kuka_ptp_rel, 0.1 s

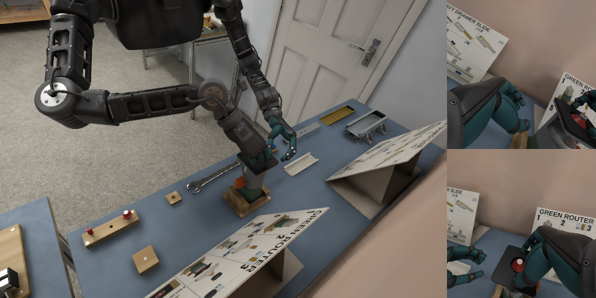R joints 57 29 -65 98 39 -64 74, 600 4 218, 1 43 -90, 100 -2 0, 34, tips 15 13 125, 15 80 126, 6 44 75, -10 40 66. L joints 7 28 -27 108 7 -34 95, 591 114 153, 45 -76 -47, -86 -51 -1, 30, tips 15 -24 125, 21 -69 125, 4 -69 125, -12 -70 122. Torso joints 412. Camera 890 -379 695, -54 46 -71, 58 81 9

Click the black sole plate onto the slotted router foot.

R: PTP_REL {A1 -0.29, A2 -0.03, A3 -0.09, A4 -0.13, A5 -0.27, A6 0.28, A7 0.03}
R: GRIP(33.9)
L: GRIP(29.9)
